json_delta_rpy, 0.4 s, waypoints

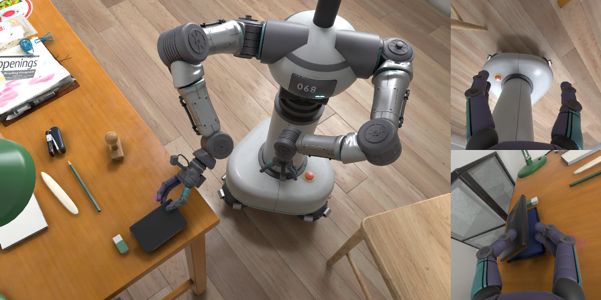R 465 -287 759, 80 -50 -32, -60 -70 -40, 22, tips 0 -17 96, 8 17 97, -8 16 97. L 224 -31 542, 0 0 -100, 0 -100 0, 83, tips 0 50 96, 8 -49 97, -8 -49 97. Camera 797 -121 1577, -51 -6 -86, -18 98 3

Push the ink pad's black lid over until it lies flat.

{"right": {"position": {"x": -5.5, "y": -10.3, "z": -9.5}, "rotation": {"roll": -6.6, "pitch": 12.5, "yaw": 1.3}, "grip": 0.27, "thumb": {"thumb_x": 0.0, "thumb_y": 0.1, "thumb_z": 0.0}, "index": {"index_x": 0.0, "index_y": 0.1, "index_z": 0.0}, "middle": {"middle_x": 0.0, "middle_y": 0.1, "middle_z": 0.0}}, "left": {"position": {"x": 0.2, "y": -0.3, "z": 0.4}}}
